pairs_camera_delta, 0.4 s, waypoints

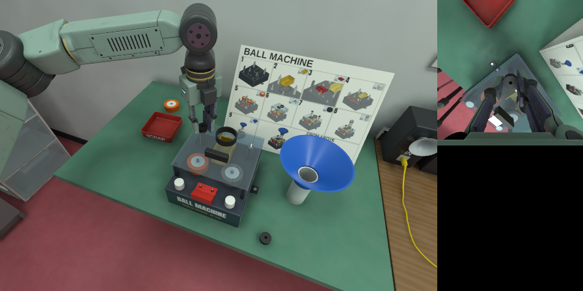R -44 -55 594, -3 67 74, 86 -37 37, 26. Base. Camera 556, 3 -67 -75

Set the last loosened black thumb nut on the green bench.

position x=+1 y=-2 z=+0 rotation rx=+1.3 ry=-27.9 rz=-31.2 grip=-10 | base forward=+0 left=+0 turn_left=+0.0
